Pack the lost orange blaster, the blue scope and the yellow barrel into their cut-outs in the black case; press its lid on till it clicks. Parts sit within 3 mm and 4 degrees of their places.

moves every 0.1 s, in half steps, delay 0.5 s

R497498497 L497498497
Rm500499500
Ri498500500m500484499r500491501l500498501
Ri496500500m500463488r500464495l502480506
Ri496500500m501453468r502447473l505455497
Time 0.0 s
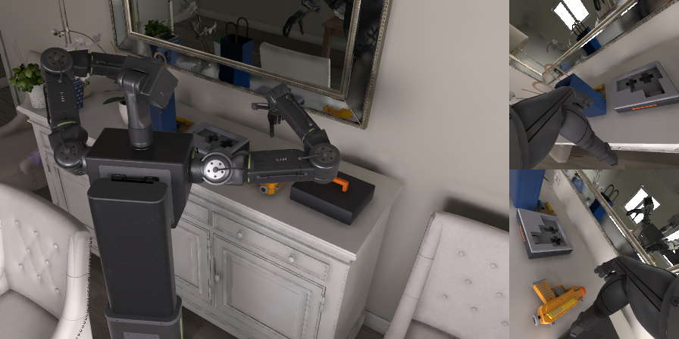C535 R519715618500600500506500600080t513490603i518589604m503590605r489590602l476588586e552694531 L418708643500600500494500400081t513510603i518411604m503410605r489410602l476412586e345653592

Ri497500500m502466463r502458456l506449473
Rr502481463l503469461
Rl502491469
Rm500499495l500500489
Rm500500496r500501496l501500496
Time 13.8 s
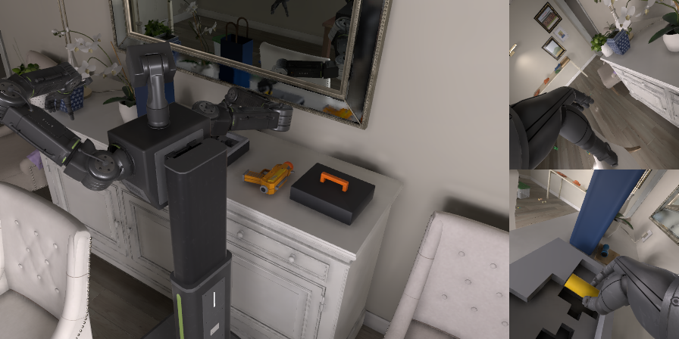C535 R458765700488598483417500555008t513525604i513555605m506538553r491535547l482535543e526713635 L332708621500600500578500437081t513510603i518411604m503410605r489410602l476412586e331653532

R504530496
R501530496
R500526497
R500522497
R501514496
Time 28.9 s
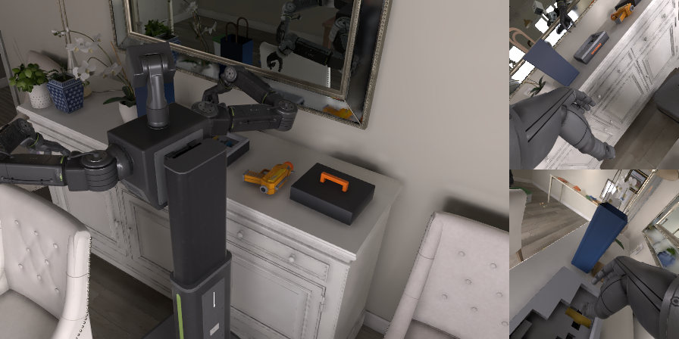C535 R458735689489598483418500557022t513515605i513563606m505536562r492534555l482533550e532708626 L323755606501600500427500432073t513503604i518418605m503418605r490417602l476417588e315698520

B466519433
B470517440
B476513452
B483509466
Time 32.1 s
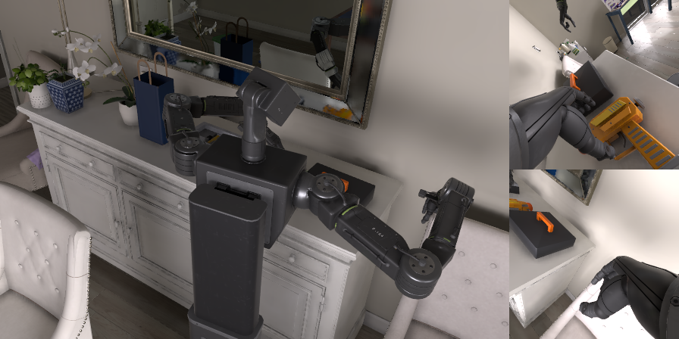C535 R637735521481598507533500594022t513515605i513563606m505536562r492534555l482533550e597708435 L522754630500600500415500553073t513503604i518418605m503418605r490417602l476417588e438698616

hold
L497522500500498500500
L497546503
L496562504
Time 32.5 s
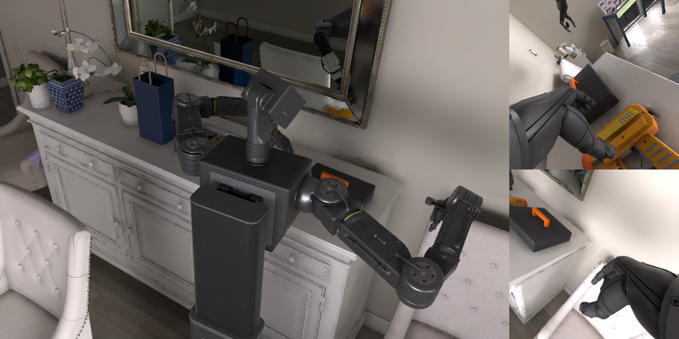C535 R638735516481598507536500593022t513515605i513563606m505536562r492534555l482533550e596708432 L526754628500600500417500555073t513503604i518418605m503418605r490417602l476417588e441698616

L497558503501498499500
L497538500
L497518497
hold
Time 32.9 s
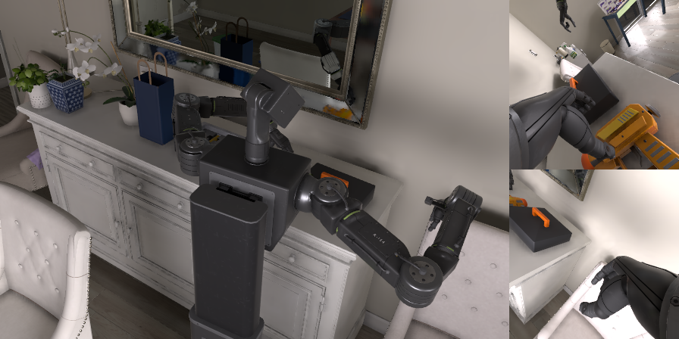C535 R638735516481598507536500593022t513515605i513563606m505536562r492534555l482533550e596708432 L526758628500600499416500555073t513503604i518418605m503418605r490417602l476417588e441700616

hold
hold
L497512500t500495500i500504500m500503500r500503500
L497524500501500501500t500493500i500506500m500505500r500505500l500502501
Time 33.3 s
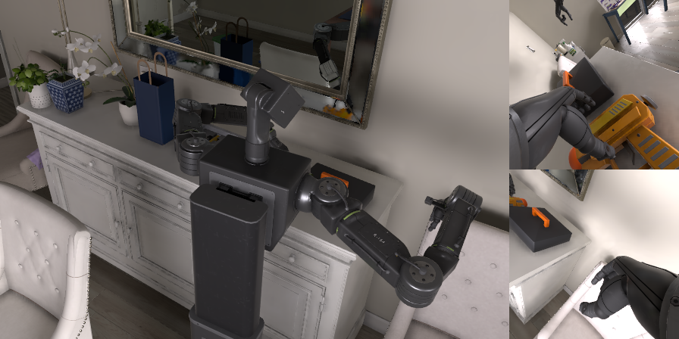C535 R638735517481598507536500593022t513515605i513563606m505536562r492534555l482533550e596708432 L526766629500600500416501554073t513503604i518418605m503418605r490417602l476417588e442704616

L497534500t500493500i500506500m500505500r500505500e510510501
L499534499t500493500i500506500m500505500r500505500l500502501
L499526499500500500500t500493500i500506500m500505500r500505500l501503501
L496518499t500494500i500501500m500505500r500505500l501504502
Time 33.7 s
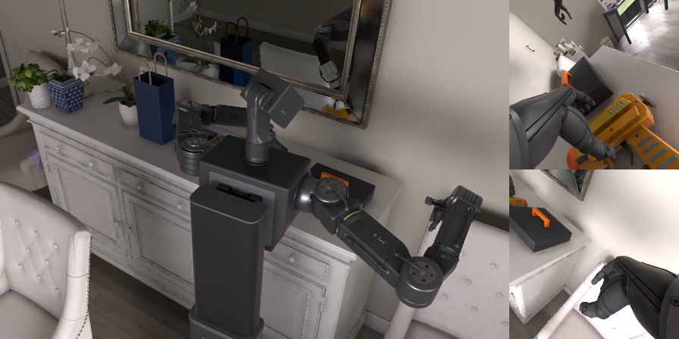C535 R638735516481598507536500593022t513515605i513563606m505536562r492534555l482533550e596708432 L526766629500600500416500554073t513503604i518418605m503418605r490417602l476417588e442704616

Lt500498500i500501500m499500500r500505500
Lt500489500i500506500m500502500r500501500l500508501
Lt501480499i500511500m500505500r500502500
Lt502473496i500514499m501507499r500503500
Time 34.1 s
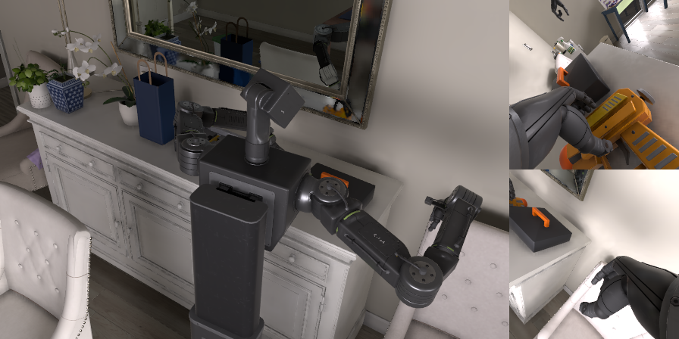C535 R638735516481598507536500593022t513515605i513563606m505536562r492534555l482533550e596708432 L526772629500600500416500554057t513495604i518425605m503424605r490424602l476419590e443706616

hold
L499498499i499515499m500508499r500504500l500501500
L497478500
L493452504500496500500
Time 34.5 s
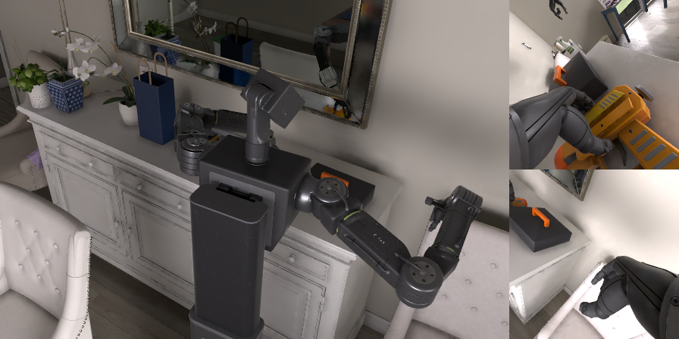C535 R638735516481598507536500593022t513515605i513563606m505536562r492534555l482533550e596708432 L526773629500600500416500554055t513493604i518426605m503426605r489426602l477429592e443707616

L479426519500486500500
Re501502501 L463414536500476500500e457454492
L449422551499466499500e447458488
L440442559499460499500
L438466565500456500500t500475495
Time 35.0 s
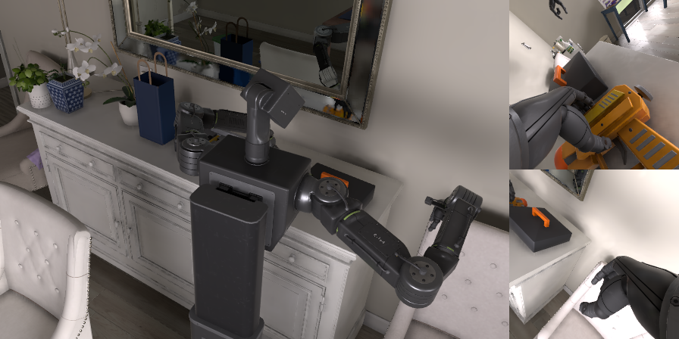C535 R638735517481598507536500593022t513515605i513563606m505536562r492534555l482533550e596708432 L526771629500600500416499554054t513492605i517426605m503426605r489426602l477430591e442705616

L436480566500454500500
L436488566500454500500
L435490565500456500500
L436492566501456501500t499475496i500515499e471490486
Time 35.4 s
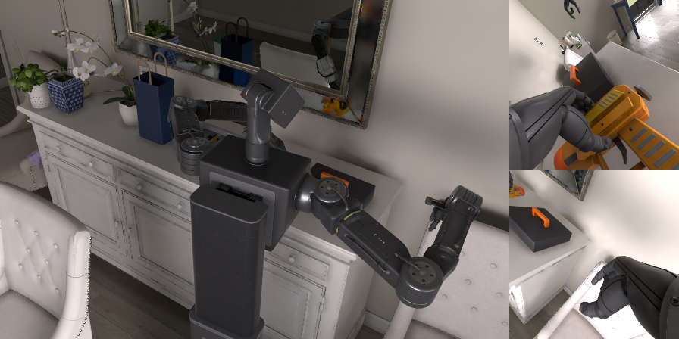C535 R638735516481598508536500593022t513515605i513563606m505536562r492534555l482533550e596709432 L520758636500600500408500540054t514492605i517426605m503426605r489426602l477430591e434698614

L436492566501456501500e473490488
L436492566500456500500e479488488
Re503498503 L436492564500456500500
L436494564500456500500
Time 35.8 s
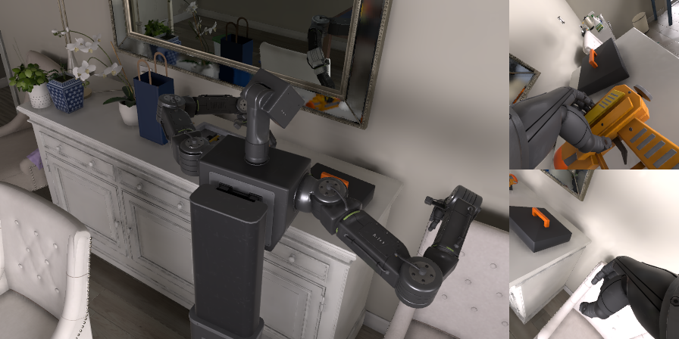C535 R638735517481598507536500593022t513515605i513563606m505536562r492534555l482533550e597709432 L507754649500600500400500510054t514492604i517426605m503426605r489426602l477430591e426697611

L438490565501456501500
L436494566501456501500
L438492565501456501500
L438492565500456500500
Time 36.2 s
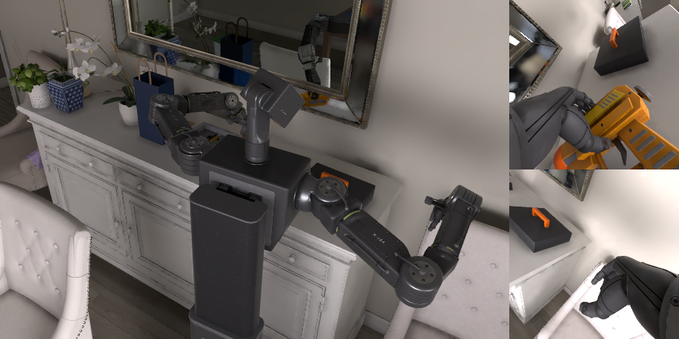C535 R638735516481598507536500593022t513515605i513563606m505536562r492534555l482533550e597709432 L498754660500600499401500486054t513492604i517426605m503426605r489426602l477430591e421695609

L438492565500456500500
L438494565501454501500
L438496565501456501500
L439500563501456501500
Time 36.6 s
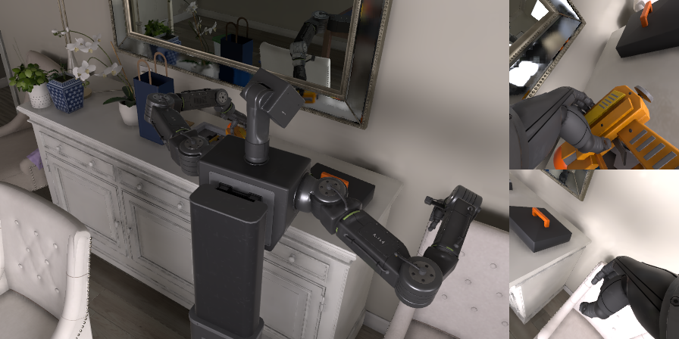C535 R638735517482598507536500593022t513515605i513563606m505536562r492534555l482533550e596708432 L487752672500600499408500460054t512493604i517426605m503426605r489426602l477430591e419695608

L443504559501460501500
L456514546501468501500
L470520532503478500500
L485516516
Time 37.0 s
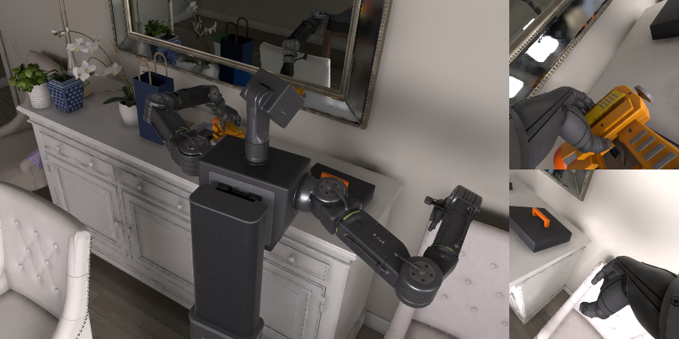C535 R638735517482598507536500593022t513515605i513563606m505536562r492534555l482533550e596708432 L474752685500600499425499433054t512493604i517426605m503426605r489426602l477430591e419695608

hold
L499500499500498500500
hold
hold
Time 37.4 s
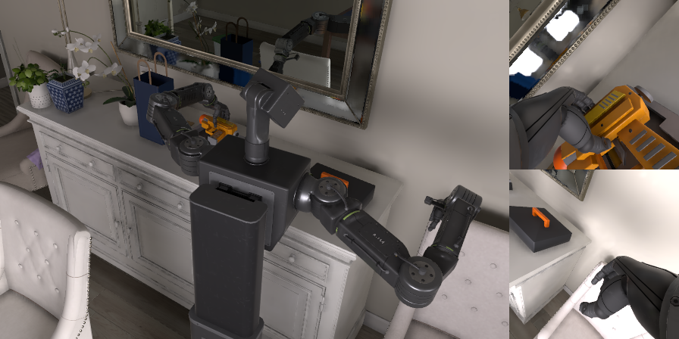C535 R638735517482598507536500593022t513515605i513563606m505536562r492534555l482533550e596708432 L466753694500600499440499420054t512493604i517426605m503426605r489426602l477430591e422696610

L501516496499498499500
Re503500503 L504532493499494499500e507506504
L504540493e511508503
L501534496
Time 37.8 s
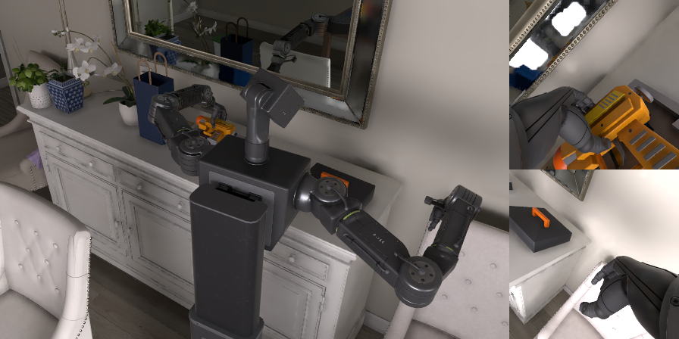C535 R638735517482598507536500593022t513515605i513563606m505536562r492534555l482533550e596708432 L465755695500600500443500418054t512493604i517426605m503426605r489426602l477430591e423697610

L498520496
hold
hold
hold
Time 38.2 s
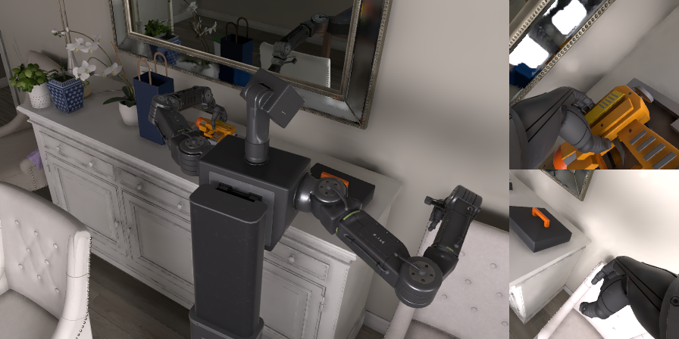C535 R638735517482598507536500593022t513515605i513563606m505536562r492534555l482533550e596709432 L465759695501600499444499417054t512493604i517426605m503426605r489426602l477430591e423698610

hold
hold
hold
L500498497499500499500
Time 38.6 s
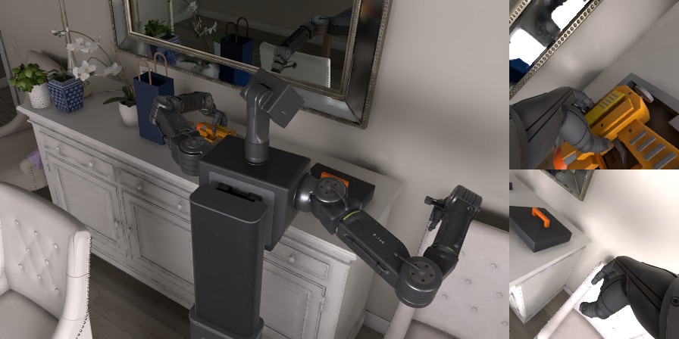C535 R638735517482598507536500593022t513515605i513563606m505536562r492534555l482533550e596709432 L465763694501600499445499417054t512493604i517426605m503426605r489426602l477430591e424699610

L503496497
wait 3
L497498497
L496498499
hold
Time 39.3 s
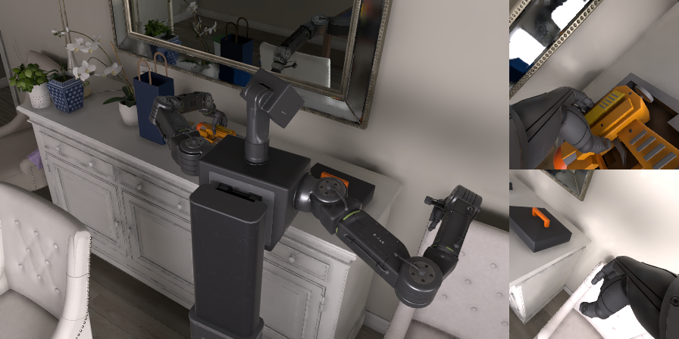C535 R638735517482598507536500593022t513515605i513563606m505536562r492534555l482533550e596709432 L466763694501600498445499417054t512493604i517426605m503426605r489426602l477430591e424699610

hold
hold
L497498497499502501500
L496498499
hold
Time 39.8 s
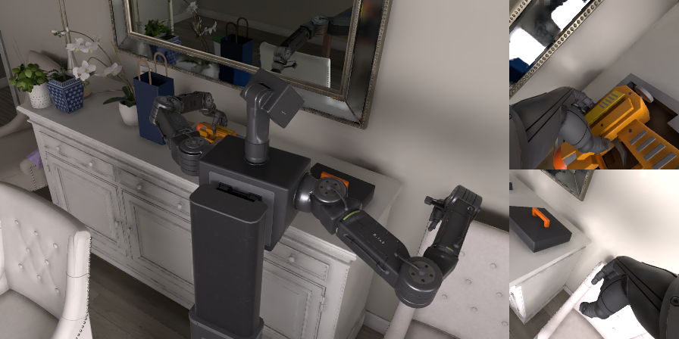C535 R638735517482598507536500593022t513515605i513563606m505536562r492534555l482533550e596709432 L466763695501600498445499417054t512493604i517427605m503426605r489426602l477430591e424699610

L497498500501500501500
hold
hold
hold
Lt500487499i500507500m501504500r500502500
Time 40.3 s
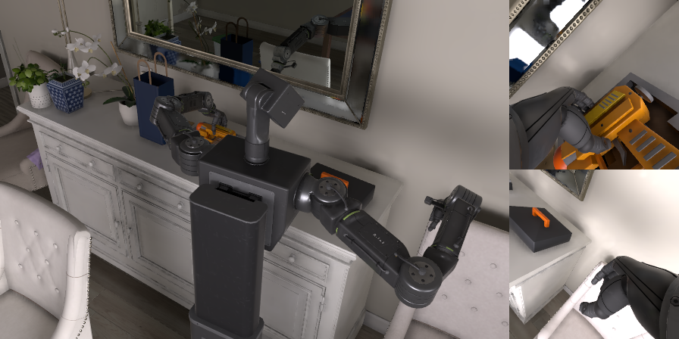C535 R638735517482598507536500593022t513515605i513563606m505536562r492534555l482533550e596709432 L465763695501600498444498417054t512493604i517426605m503426605r489426602l477430591e424699611

L497500497t499500500i500501500m500501500r500501500
Lt500501500i500499500m500499500r500499500l500499500
Lt500501500i500498500m500498500r500498500l500498500
L500498497t500501500i500497500m500497500r500497500l500497500
L500494497t500502500i500497500m500497500r500497500l500497500
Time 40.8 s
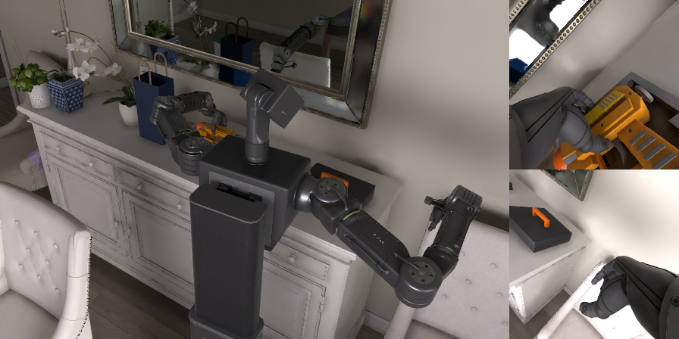C535 R638735517482598507536500593022t513515605i513563606m505536562r492534555l482533550e596709432 L465763695500600498444498417054t512493604i517426605m503426605r489426602l477430591e424699611

L500480497t500509500i500493500m500492500r500492500l500492498
L499464499i500493500m500492500r500492500l500492498
L499456499i500497500m500496500r500496500
L499458499t501501500m500501500
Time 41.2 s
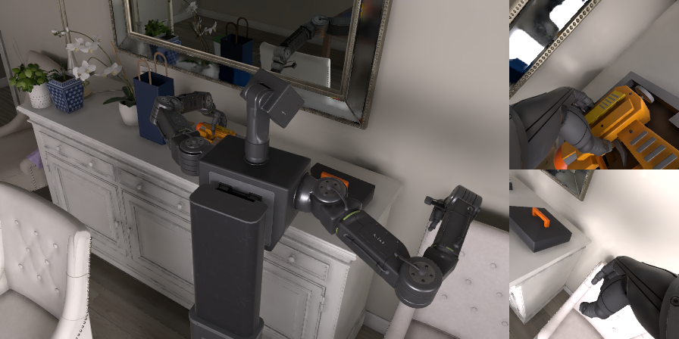C535 R638735516482598507536500593022t513515605i513563606m505536562r492534555l482533550e596709432 L465763695500600498444498417059t512496604i517424605m503424605r489424602l477428591e424699611

L500472497r500501500l500498499
Lm500501500
hold
hold
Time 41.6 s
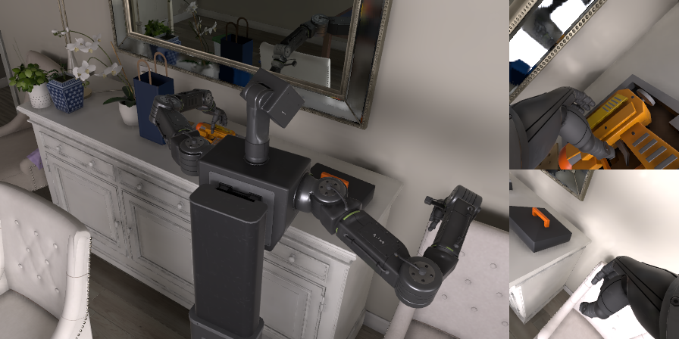C535 R638735517482598507536500593022t513515605i513563606m505536562r492534555l482533550e597709432 L465758695500600498444499417075t512504604i517417605m503416605r489416602l477419589e423697610

L514492486t500497500i500504500m500503500r500503500l500503501
L535488470t500491500i500509500m500508500r500509500l500508503
L561486451t500488500i500513500m500512500r500512500l500512502e491474495
L584488436t500488500i500513500m500512500r500512500l500511501e496472496
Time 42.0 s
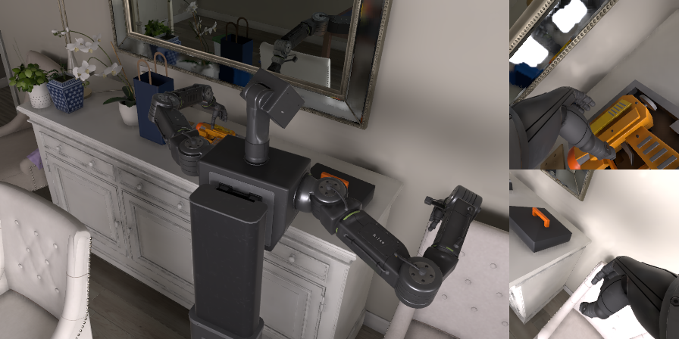C535 R638735517482598507536500593022t513515605i513563606m505536562r492534555l482533550e597709432 L465755695500600498444498417074t513504604i517418605m503418605r489417602l477418589e423696610

L596490426t500489500i500505500m500511500r500511500l500505499e501472499
L600494422t500496500i500505500m500505500r500505500l500502499e511472503
L602496420t500497500m500504500r500504500l500501500
L602496420t500501500i500501500m500501500
L603494422t500493499i500503500m500503499
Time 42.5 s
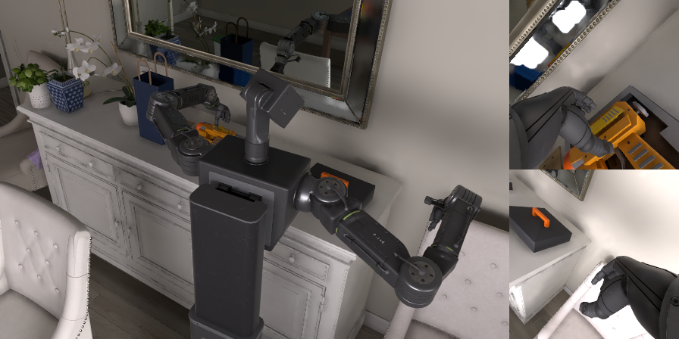C535 R638735516482598507536500593022t513515605i513563606m505536562r492534555l482533550e596709432 L474753688500600498444499417049t513492605i517431605m503429605r489429602l477432592e421692609

L603496422501502499500t500498500i500501500m500501500
L602496420t500495500i500503500m500502500e551484519
L602496420t500501500i501500500m500499500e557482519
L600496422e567486520
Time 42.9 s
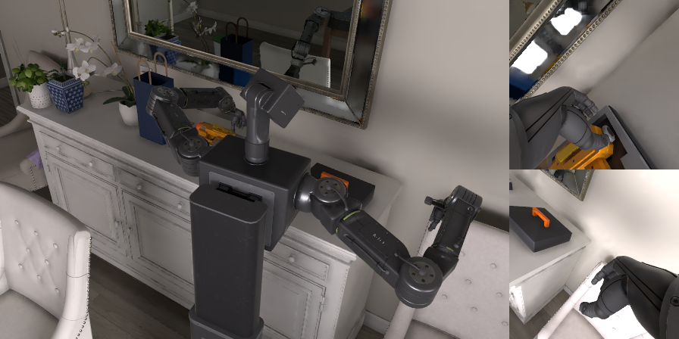C535 R638735516481598507536500593022t513515605i513563606m505536562r492534555l482533550e597709432 L493752674500600499444499417039t513487605i517436605m503436605r489436602l477434592e424688610

L600498422i500499500m500499500e571488518
L600496422e578492517
L600496422e584490514
L602496420e588490510
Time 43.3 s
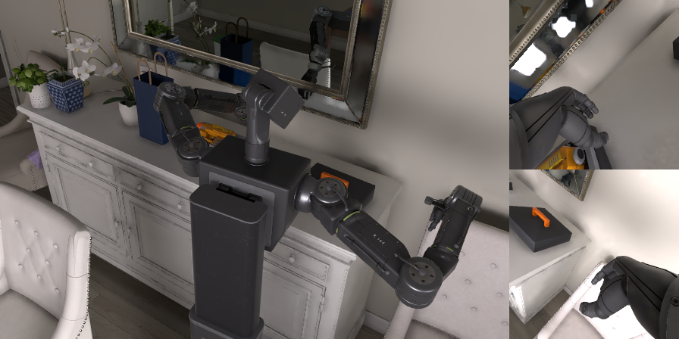C535 R638735517482598507536500593022t513515605i513563606m505536562r492534555l482533550e597709432 L509752662500600500444499417033t513483604i517438605m503438605r489436602l477435592e432685613

L602496420e593496507
L600496422e599496501
L600496422501502499500e602498495
L600496422e604498489
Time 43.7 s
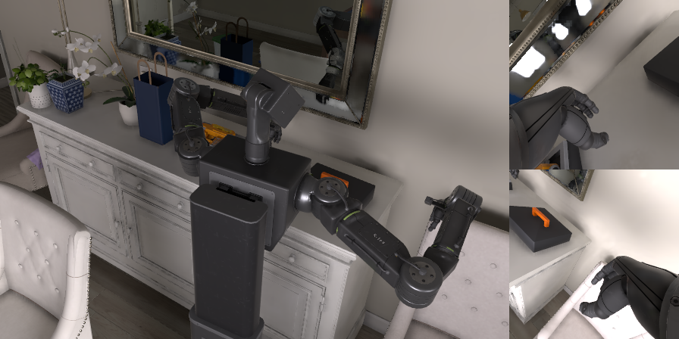C535 R638735516482598507536500593022t513515605i513563606m505536562r492534555l482533550e596709432 L528751649500600499444499417035t513485604i518437605m503436605r489436602l477435592e445683616

L600496422e604504484
L599496423e606504477
L599498423e607508470
L596504426e604512464
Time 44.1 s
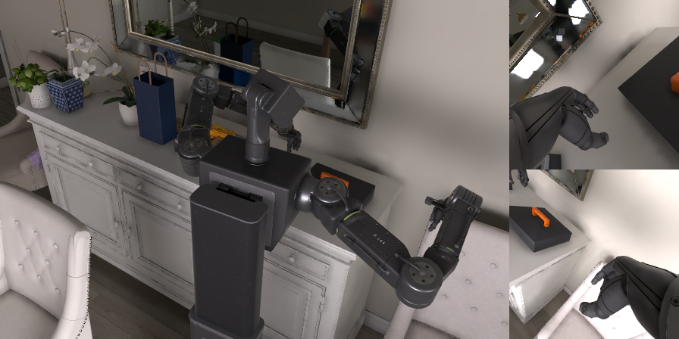C535 R638735516481598507536500593022t513515605i513563606m505536562r492534555l482533550e596709432 L548751633500600500443499418036t513485604i518437605m503436605r489436602l477435592e463682616

L589510430e595518461
L564524448
L536532468
L512526487
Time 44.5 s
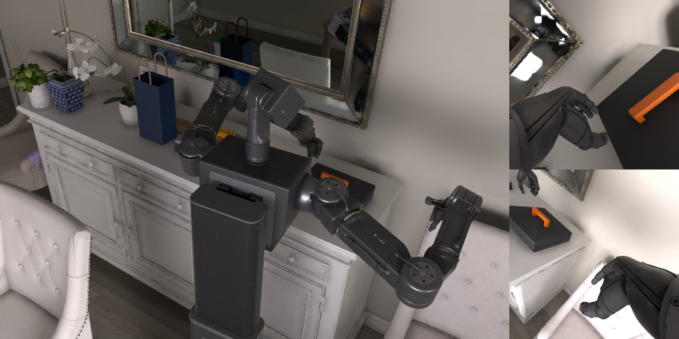C535 R638735516482598507536500593022t513515605i513563606m505536562r492534555l482533550e596709432 L565750621500600500443500418036t513485604i518437605m503436605r489436602l477435592e482682612

hold
hold
hold
hold
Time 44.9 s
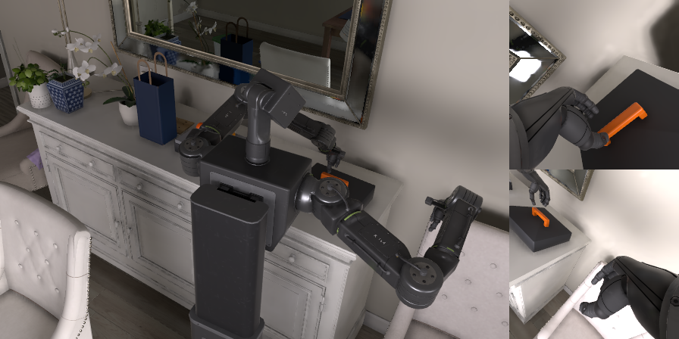C535 R638735516481598507536500593022t513515605i513563606m505536562r492534555l482533550e596709432 L580753610500600500443500418036t513485604i518437605m503436605r489436602l477435592e495686607

hold
hold
L494498500
L493498502
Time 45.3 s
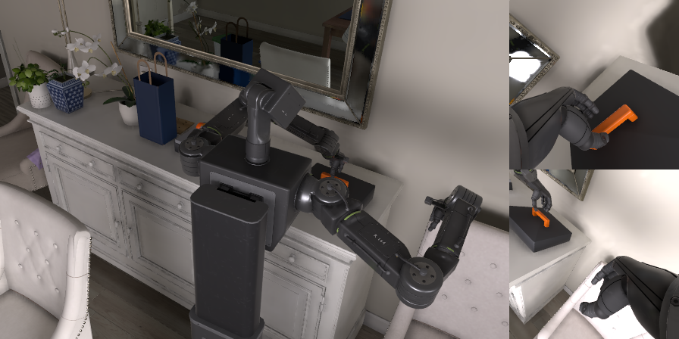C535 R638735516482598507536500593022t513515605i513563606m505536562r492534555l482533550e596709432 L581756609500600500443500418036t513485604i518437605m503436605r489436602l477435592e496687607

hold
hold
hold
L497510497500502500500t500498500i500502500m500503500r500503500l500501500
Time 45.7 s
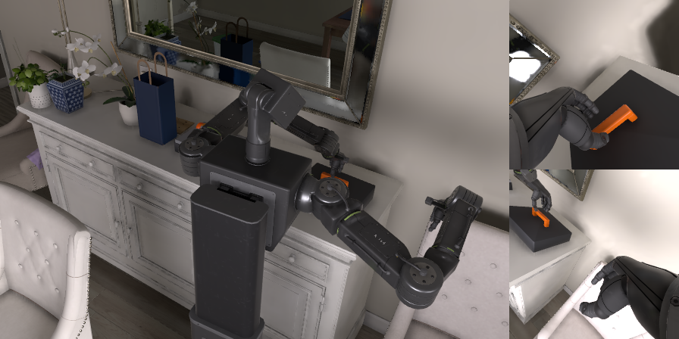C535 R638735516481598507536500593022t513515605i513563606m505536562r492534555l482533550e596709432 L581756609500600500443500418036t513485604i518437605m503436605r489436602l477435592e496687607

L498520496t500495500i500505500m500505500r500505500l500503500
L498528496m500505500r500505500l500503500
L497526497t500496500i500505500m500505500r500505500l500504500
L497520497t500497500i500505500m500505500r500505500l500504500
L496512499t500497500i500505500m500505500r500505500l500504500
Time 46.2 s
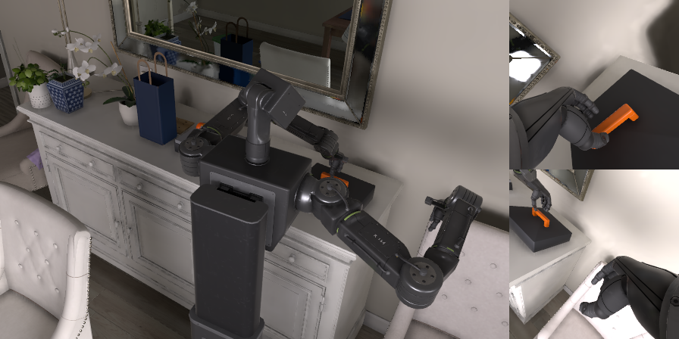C535 R638735516481598507536500593022t513515605i513563606m505536562r492534555l482533550e596709432 L580756610500600500443500418035t513484604i518437605m503437605r489437602l477435592e496687607

Lt499496500i500505500m500505500r500505500l500505500
L497502500i500505500m500505500r500505500l500505500
Lt500496500i500505500m500505500r500505500l500505500
Lt501494499i500502499m500501499r500501500l500507500
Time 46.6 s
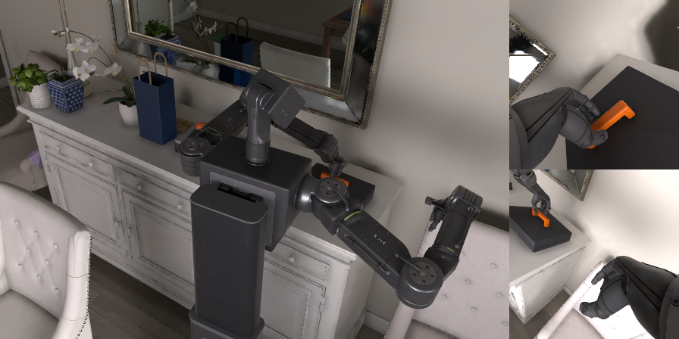C535 R638735516481598507536500593022t513515605i513563606m505536562r492534555l482533550e596709432 L580761609500600500442500418023t513479604i518444605m503444605r489444602l477440592e497690607

Lt502483495i500507497m500503498r501503499
Lt503474489i499512495m501505497r501504498
Lt503473488i499513495m501506497
L499494499t503473489i499514495m500508497l500502500
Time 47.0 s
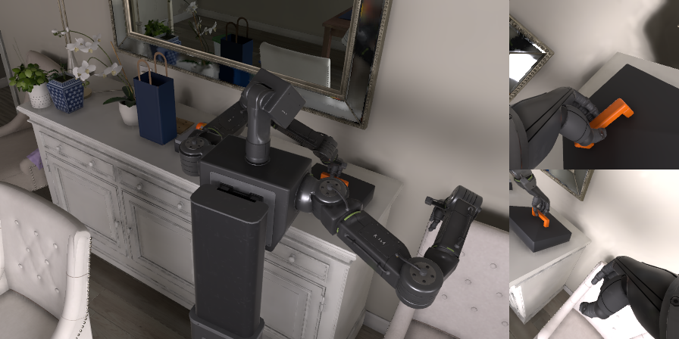C535 R638735516481598507536500593022t513515605i513563606m505536562r492534555l482533550e596709432 L581762609500600500442500418016t513477605i518449606m503449606r489449603l477446592e497691607

L497474500m500508497
L496446499e497464497
L492410500i500516494
L487382505
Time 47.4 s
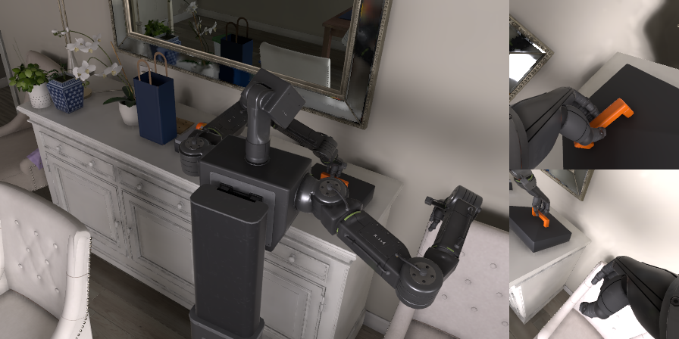C535 R638735516481598507536500593022t513515605i513563606m505536562r492534555l482533550e596709432 L580762609500600500442500418014t513475604i517449605m504448605r490449602l477451592e497691607

L479368510
L471366516t499475489r500502499e460430501
L455374526e446434504
L439386538e431442508
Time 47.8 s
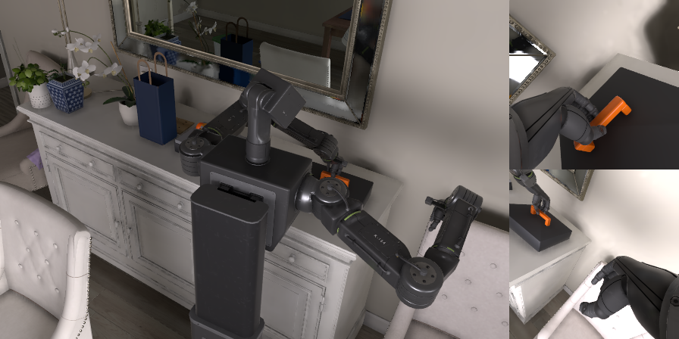C535 R638735517481598507536500593022t513515605i513563606m505536562r492534555l482533550e596709432 L580754609500600500442500418013t515474604i517448606m503449605r490450602l477453592e496686607

L416412553500502500500e411460517
L399438564e397474520
L388466570
L383484573
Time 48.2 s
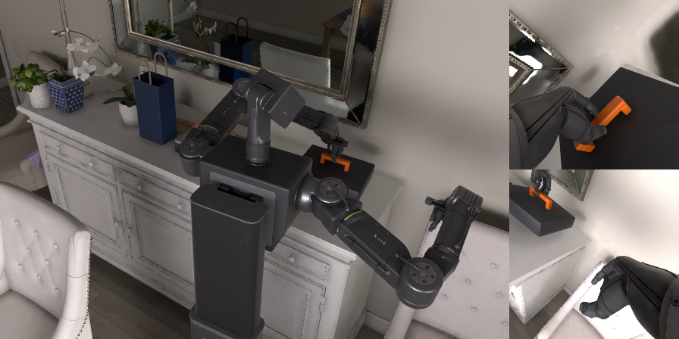C535 R638735516481598507536500593022t513515605i513563606m505536562r492534555l482533550e596709432 L577734611501600500442500418013t515474604i517448606m503449605r490450602l477453592e488674608

L381494575
L381498575e387518508
L381500575500502503500e391520501
L381498575e395520494
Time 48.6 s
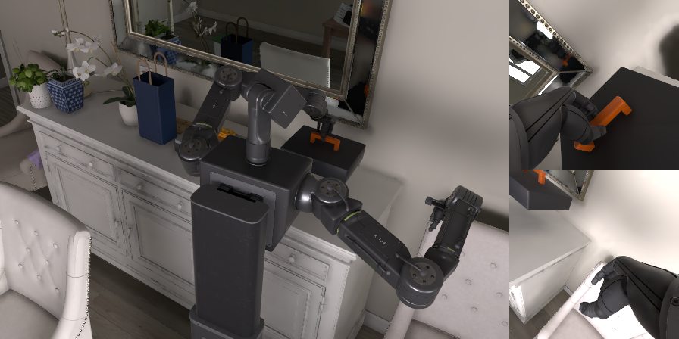C535 R638735516481598507536500593022t513515605i513563606m505536562r492534555l482533550e596709432 L563720621501600500442501419013t514474604i517448606m503449605r489450602l477453592e470668611

L381498575e398524488
L383498573500500500500t498475489i499517493e405526484
L383500573500500500500e413528481
L383498573e419528478
